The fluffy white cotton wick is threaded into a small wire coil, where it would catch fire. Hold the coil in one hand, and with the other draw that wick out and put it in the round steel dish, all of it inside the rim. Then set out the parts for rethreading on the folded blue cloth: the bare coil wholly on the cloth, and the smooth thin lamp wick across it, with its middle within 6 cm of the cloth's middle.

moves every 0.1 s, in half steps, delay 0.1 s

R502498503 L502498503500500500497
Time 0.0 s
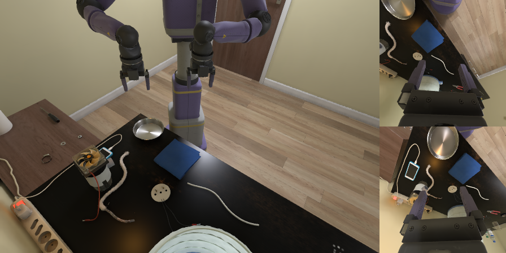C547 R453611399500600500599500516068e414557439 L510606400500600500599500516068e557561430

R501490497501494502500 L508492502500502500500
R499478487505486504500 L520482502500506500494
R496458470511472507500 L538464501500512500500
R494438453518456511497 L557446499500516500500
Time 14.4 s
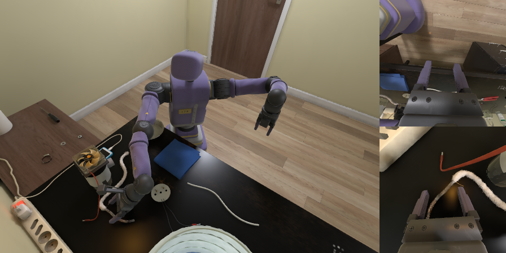C547 R434685316433571479470500596059e456647382 L581661397500600500581500442045e599633448

hold
R499500510
R499506510
R499508510
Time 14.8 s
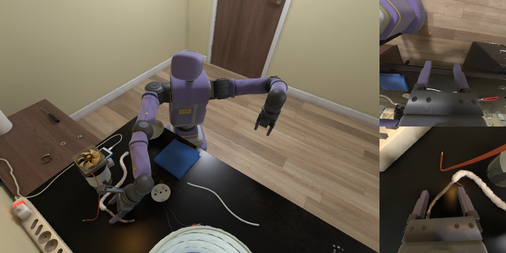C547 R434686316433571479470500595059e456647383 L581661397500600500581500442045e599633448

R499508510
R499510510
R499510510
R499508510
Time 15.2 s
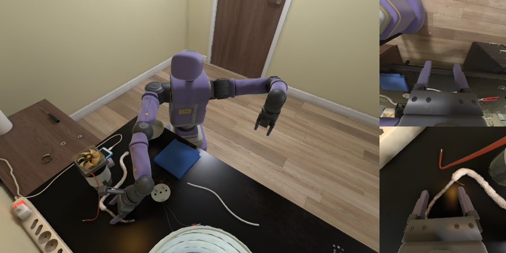C547 R434688317433571479470500596059e456648383 L581661397500600500581500442045e599633448

R499508510
R499508510
R498508508
R496510509
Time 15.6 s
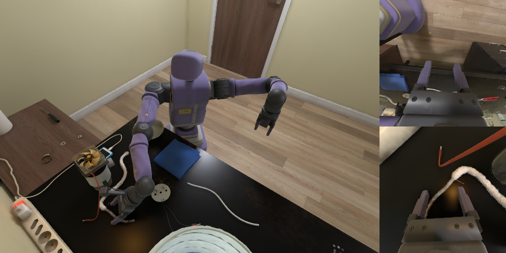C547 R434690317433571479470500595059e455649383 L581661397500600500581500442045e599633448

R498498508500500500500
hold
hold
hold
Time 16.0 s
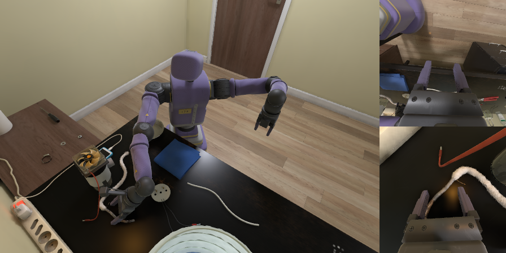C547 R434690317432571479470500596059e456650383 L581661397500600500581500442045e599633448

hold
hold
R497498511500500500460
R497496511500500500460
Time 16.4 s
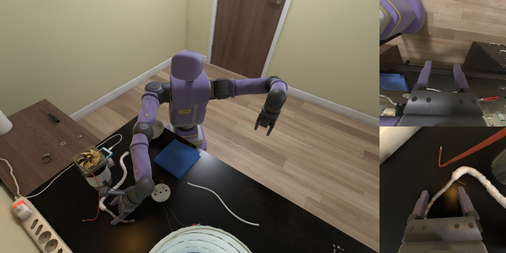C547 R434690317433571479470500596059e456650383 L581661397500600500581500442045e599633448

R497496511500500500460
R498496513500500500460
R497498511500500500460
R498498508500500500471
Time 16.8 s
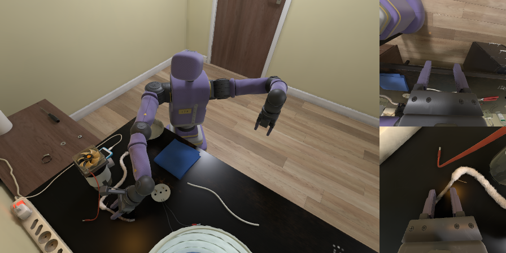C547 R434689318432571479470500595029e453649383 L581661397500600500581500442045e599633448

hold
hold
hold
hold
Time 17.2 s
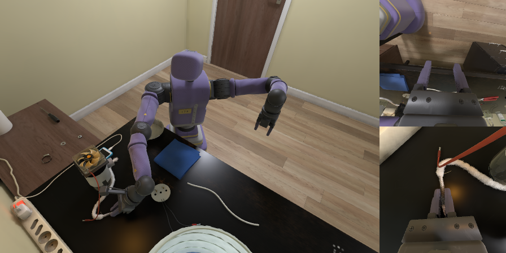C547 R434689318432571479470500596008e454649383 L581661397500600500581500442045e599633448

hold
R499496510
hold
hold
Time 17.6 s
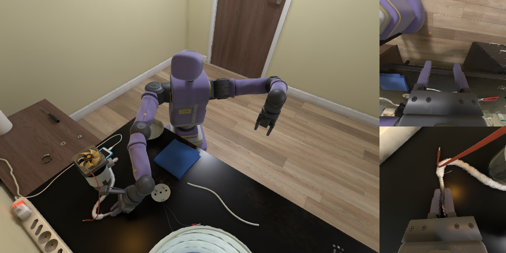C547 R434689318432571479470500595007e453649383 L581661397500600500581500442045e599633448

hold
hold
R507498512
R516496516
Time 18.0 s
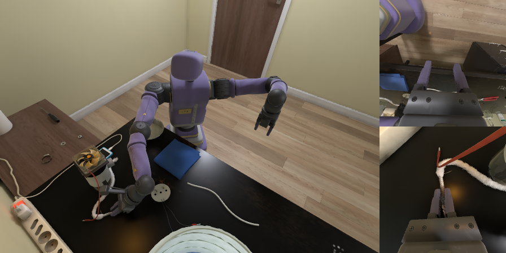C547 R434689318432571479470500596007e453649383 L581661397500600500581500442045e599633448

R526492522
R537488525
R547480529
R553474532
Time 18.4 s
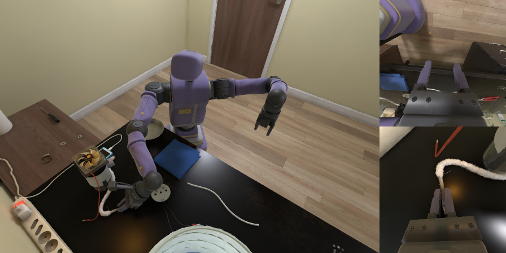C547 R441687321432570479470500595007e450647383 L581661397500600500581500442045e599633448

R555466535
R555458535500500500500
R551450533500498500500
R548442530502498499500
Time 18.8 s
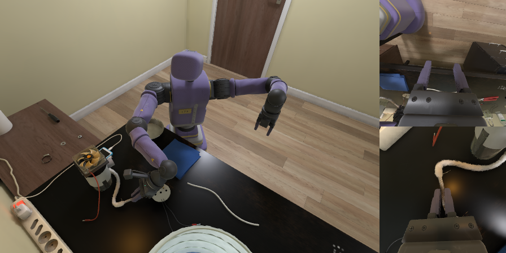C547 R453679328432570478469501595007e450643383 L581661397500600500581500442045e599633448

R545436530502498499500e528456500
R542432529502496499500e529440506 Le499498494
R542430529500496500500e534436510
R542430529500496500500e539438515
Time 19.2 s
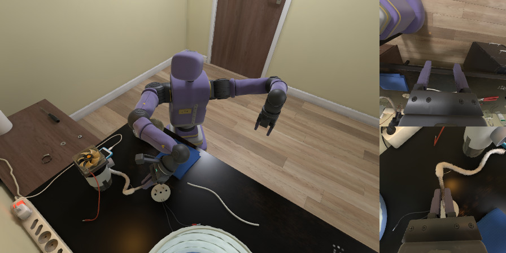C547 R462667333433571476467500594007e453634384 L582661397500600500581500442045e599633448

R543434531e544444516
R546440531502498499500e545454518
R553456532500496500500e549464518
R559474535500496500500e554474517
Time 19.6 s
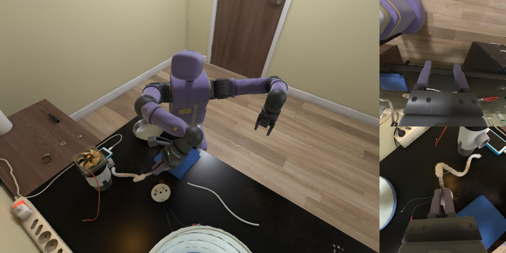C547 R474651340434571475464500593007e461620388 L582661397500600500581500442045e599633448

R567488540e560480520
R571496542501496497500e563482521
R572500541e563492521
R570504541500496500500
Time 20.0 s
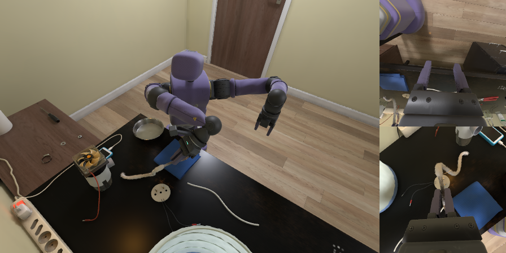C547 R490649348435571472461500592007e472614393 L582661397500600500581500442045e599633448

R563516537
R556532532501498497500
R546552527501498497500
R537564525
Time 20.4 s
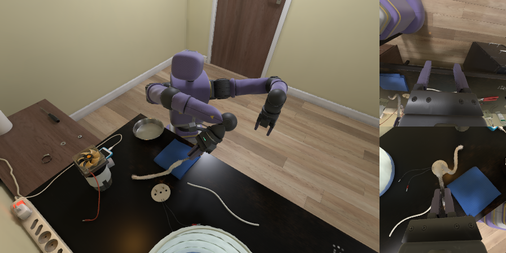C547 R504654355435571471460500592007e483616396 L582661397500600500581500442045e599633447

R534570522500498500500
R533572520
R525572515499498498500
R516568512
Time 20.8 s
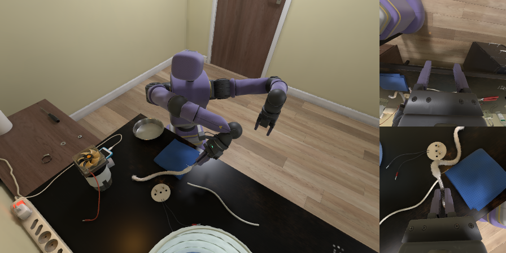C547 R511668359435570471459500591007e490625395 L582661397500600500581500442045e599633447

R507564508
R500560504
R498550504
R498538504
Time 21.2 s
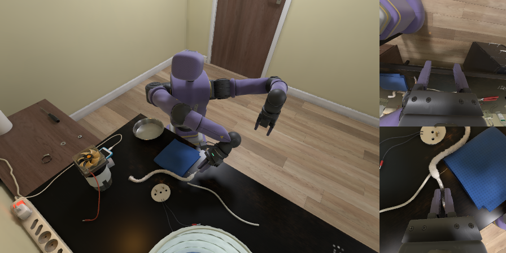C547 R514684361436570470458501591007e493633394 L582661397500600500581500442045e599633447

R496524505
R497512502
R497504502
hold
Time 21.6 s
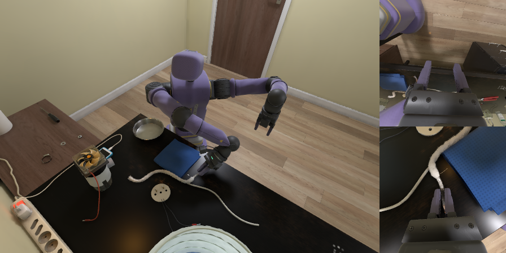C547 R514689361436571470458501591007e494637393 L582661397500600500581500442045e599633447

hold
R497498502500500500520
hold
hold
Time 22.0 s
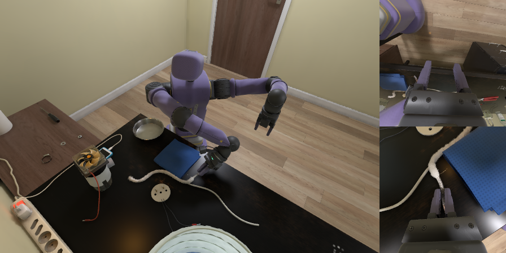C547 R514689360436571470458501591007e494637393 L582661397500600500581500442045e599633447

hold
hold
R498490504
R498480504
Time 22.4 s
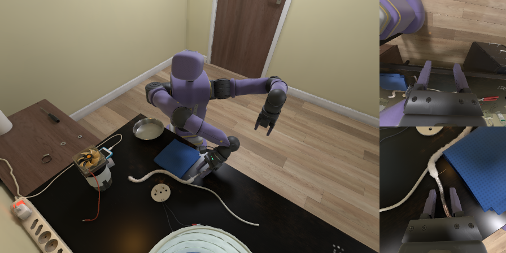C547 R514689361436571470458501591027e494637393 L582661397500600500581500442045e599633447

R495462503
R492444502502500499500e496470505
R481438499504498495500e479456500
R464442498506496490503
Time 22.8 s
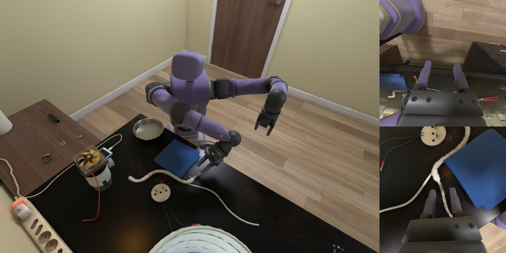C547 R513680360437571470458500591027e492632394 L582661397500600500581500442045e599633447

R439458494509496483500
R417476488514496476500
R404486486518494471500 L489500497
R401490488519492468500e370484495 L475502489500502500500
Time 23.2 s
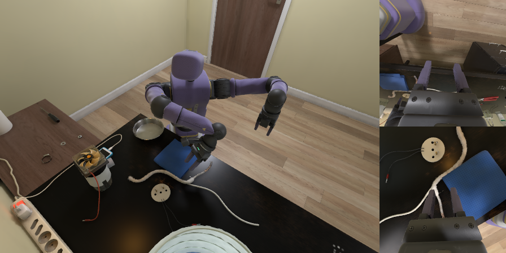C547 R502672358447580473455500589030e475621389 L582661397500600500581500442045e599633447

R399492489519492468500 L452508477500504500500
R398490487520492470503 L429512465499506498500
R397490486521492469500 L412516456499508498500
R398490487519494468500 L403518452498508501500e460470424
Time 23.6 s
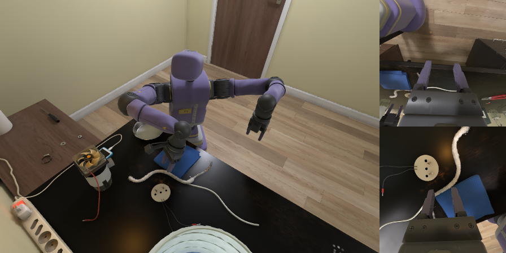C547 R478670354472595485448498585033e445620390 L569664391501600500579500439045e596629441

R402490490518494471500 L400518451499508503500e450468422
R408490489516492472500 L400518451498508501500
R425492490515494478500 L401520449498508501500
R449494495510496485500 L401520449498508501500
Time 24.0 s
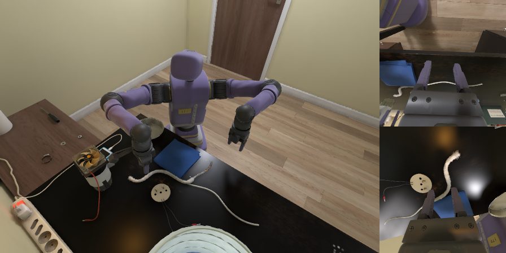C547 R457667351495600497443500582033e427625397 L548668379501600501575500434045e586623424

R474498499505498493500 L405518451498508501500
R489498502 L410516453498508501500
L427514461e430506455
L448510475497504502500
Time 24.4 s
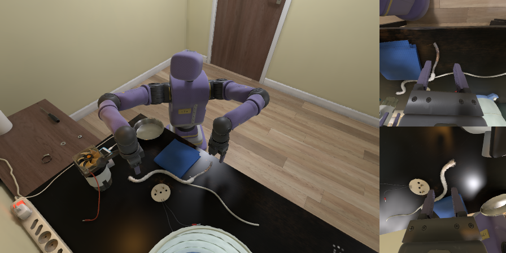C547 R452667350500600501442500581033e423628399 L530672369501600501572500430045e570623408

L471504487
hold
hold
hold
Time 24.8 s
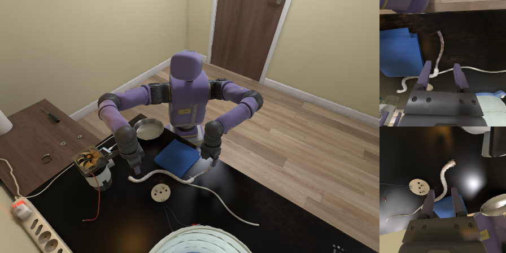C547 R452667350500600500442500581033e423627399 L522673365501600500571499429045e563623405

hold
hold
R504500500 L504498502
hold
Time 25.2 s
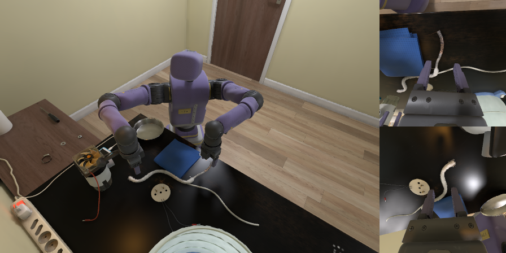C547 R452667350500600500442500582033e423628399 L522673365500600500571499429045e563623405

R503498501
hold
hold
R503500505500500500495 L502502503500500500491
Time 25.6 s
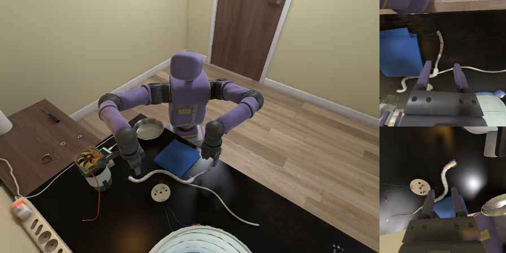C547 R452667350500600500442500581033e424627398 L523673365500600500571499429045e563623405

R507512508500498500500 L502514503501502502500
R512528514500494500500e501506497 L500530504501504502500
R518548519500488500500e498512497 L499548503500506500500
R520564523500486500500 L500562504500506500500
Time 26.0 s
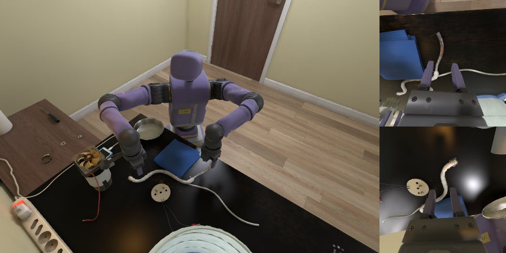C547 R454672351500600501439499579028e423628399 L523678365500600500569500428036e564625404

R518570519500490500500 L500558504500504500500
R512564514499492498500 L502544503
R505550509 L501526502
R502536503 L499512503498500501464
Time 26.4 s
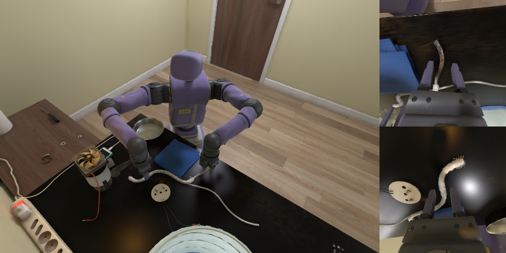C547 R457687354500600500433500575028e422633398 L523690365500600501567500426036e564631402

R502520503 L500504504
R502506503 L502500503500500500500
hold
R501500502
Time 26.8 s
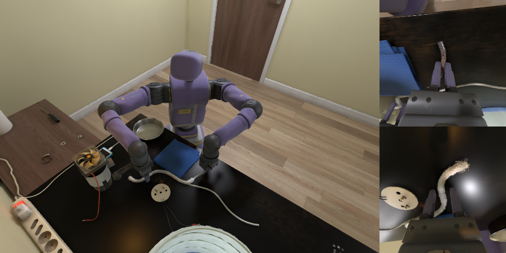C547 R457691354501600500433500575028e421636398 L522691365500600500567500426008e564632402

hold
R502498503498500501471
hold
hold
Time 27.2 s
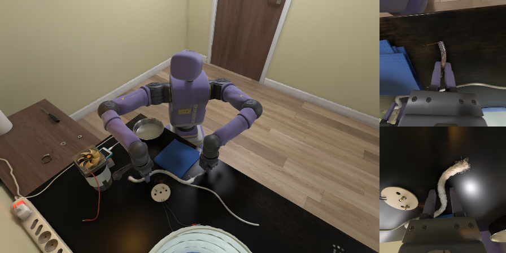C547 R457691354500600500433500575028e421636398 L522691365500600500567500426008e564632402

hold
hold
hold
hold
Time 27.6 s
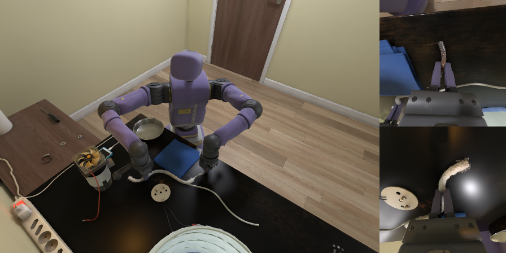C547 R457691354500600500433500575004e421636398 L522691365500600500567500426008e564632402

hold
hold
hold
hold
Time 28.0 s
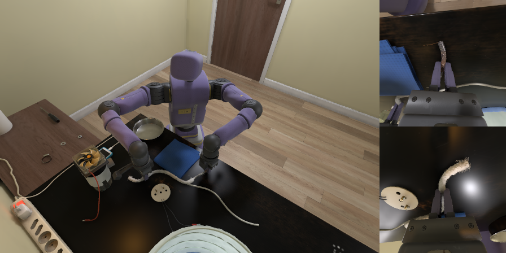C547 R457691354500600500433500575004e421636398 L522691365500600500567500426008e564632402

hold
hold
hold
R499490505 L504492502500502500500
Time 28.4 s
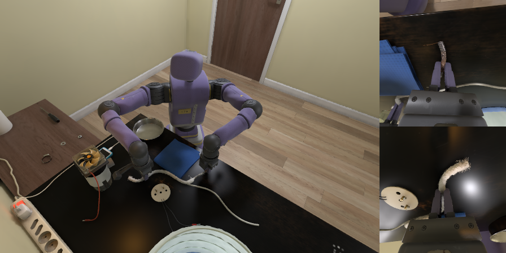C547 R457691354500600500433500575004e421636398 L522691365500600500567500426008e564632402

R496478509500502500500 L506482503500506500500
R494466517500506500500 L509470504500510500500
R492456526501510502500 L514464504500514500500
R486456536501512502500e486484520 L524470502500518500500e509486508
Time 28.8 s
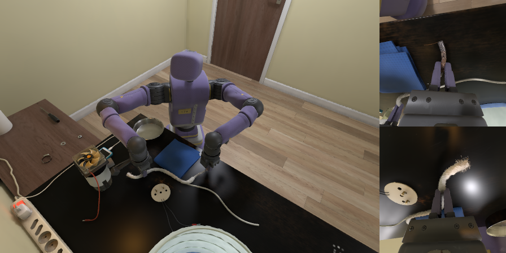C547 R456686357500600499436501577004e420635400 L524686365500600500563500422008e565631403

R480458546502514499500e478486529 L533478502500522500500
R476462553503516501500 L537484504500524500500
R475466556503518501500 L540488502500524500500
R473474557501520502500 L542488501500524500500
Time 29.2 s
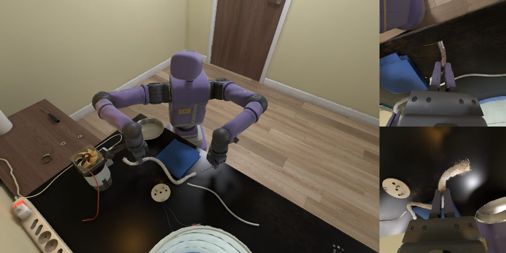C547 R451677366500600500445500583004e414632407 L531682365500600501549501413008e569628406

R472482560501520502500 L540490502500526500500
R472490560503520501500 L538490501499524498500
R473494557503520501500 L536490502499522498500
R480496546503514501500 L529492502498516501500
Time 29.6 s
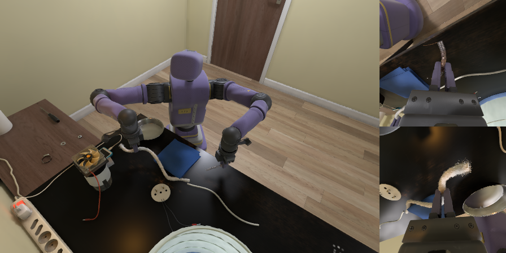C547 R445674379500600500458500591004e407636417 L539680365500600501532501405008e574629409

R488496530502510499500 L519496501500510500500
R495498515 L510498501500506500500
hold
R502498503501500502500
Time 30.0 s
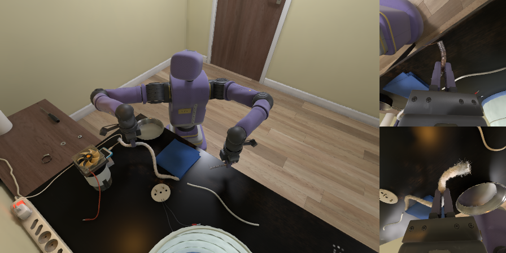C547 R442673384501600500464500593004e404640423 L542679365500600501525501403008e576629410

R502498503
hold
R502496503 L499496503
R502488503e502490496 L500490504e497500495
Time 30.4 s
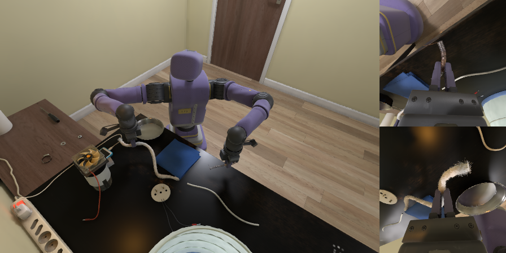C547 R442673384500600501464499593004e404640422 L542679365500600500524500403008e576629410

R499480503e502482496 L502482503e498500497
R499472503e502474496 L502474503e497494495
R502466503498500501500e502468496 L502466503499500498500e495486496
R502458503e501462495 L500458504e494482497
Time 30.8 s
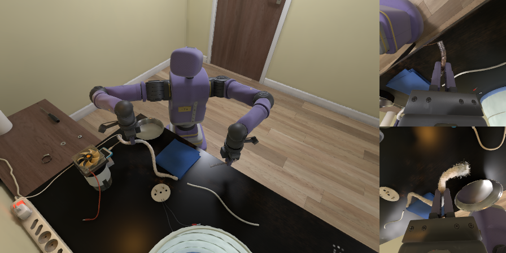C547 R442668384500600501464499593004e404637423 L543674365500600500525500403008e576628410

R501452502e504460495 L499452503e492478498
R501456502e503464494 L501458502e492478498
R502464503e504468495 L502466503e494480497
R502468503e502470496 L502468503e494478497
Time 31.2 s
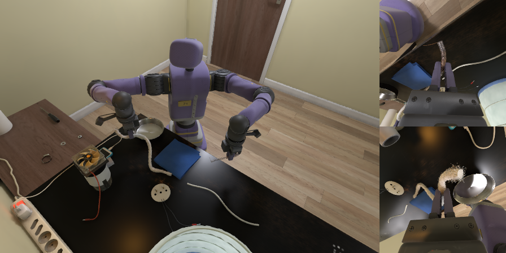C547 R442659384500600500464500593004e404629423 L542665365500600500524500403008e575623411

R501468502e502470496 L502468503e493478500
R501470502e502470496 L501470502498500501500e494478497
R502470503e502470496 L501472502e492480498
R502470503e501470495 L500472504e492478498
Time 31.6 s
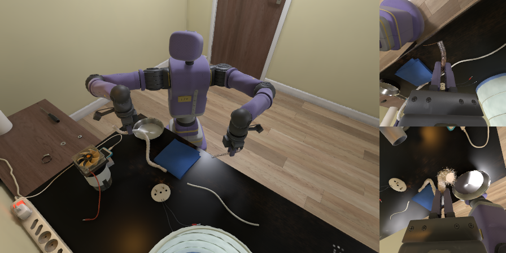C547 R442652384500600500464500593004e405623423 L542658365500600500525500403008e575618411

R501464502e504466495 L500464504e490474499
R501464502e501466495 L502464503e492474498
R502464503e504466495 L502466503e490474499
R502464503e504466495 L502466503e488474500
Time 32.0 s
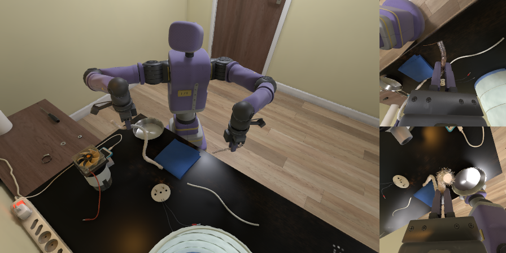C547 R442645384500600500464500593004e405616423 L542651365500600500524500403008e574612412

R501464502e501468495 L501466502e490472499
R501464502e504466495 L502464503e490470499
R502466503e502466496 L502466503e490472499
R502464503e504466495 L502466503e489474497
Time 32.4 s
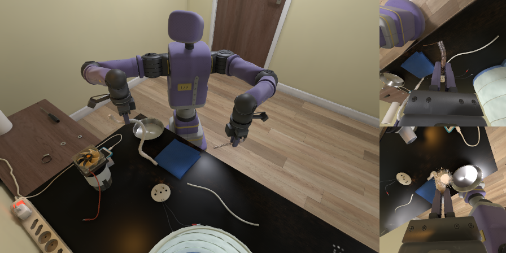C547 R442638384500600500464500593004e405608423 L542643365500600500525500403008e573605412

R504466502e504468495 L501466502e488474500
R504468502e503470494 L502468503e490474499
R501464502e504468495 L500466504e490472499
R501462502e504466495 L500462504e488472500
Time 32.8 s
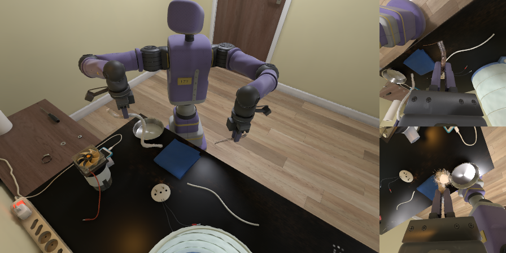C547 R442630384500600500464500593004e406601423 L542636365500600500524500403008e572599413

R502462503e504466495 L502462503e489470497
R502466503e502468496 L502468503e490470499
R502462503e504468495 L502464503e489470497
R502464503e504470495 L502464503500500500500e487474498
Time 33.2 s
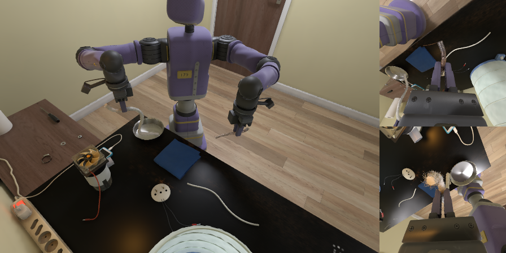C547 R442623384500600500464500593004e406594423 L542628365500600500525500403008e571593413

R501466502e504470495 L502468503e489474497
R501470502e504472495 L502472503e490472499
R502470503e504472495 L502470503e490474499
R502466503e504470495 L500466504e489472497
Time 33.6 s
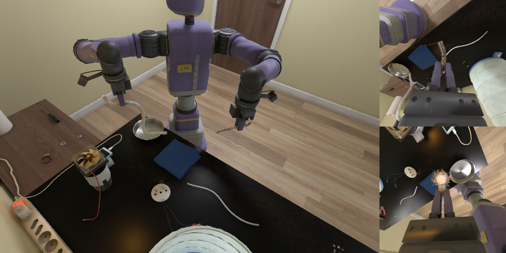C547 R442616384500600500464500593004e406587423 L542621365500600500525500403008e570586413

R502464503e505470493 L500466504e489472497
R502466503e505472493 L502466503e489474497
R502468503e505472493 L502468503e489474497
R502466503e505470493 L502468503e489472497
